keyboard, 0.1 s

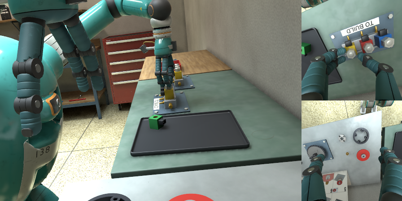R -112 80 313, 0 100 0, 18 0 98, 126, tips 0 -75 146, 12 74 147, -12 74 147. L 31 222 902, 0 100 0, 39 0 92, 27, tips 0 23 145, 12 -21 146, -12 -22 147. Base. Camera 317, -4 30 95, 99 13 0

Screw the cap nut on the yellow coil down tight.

L> f1 q7
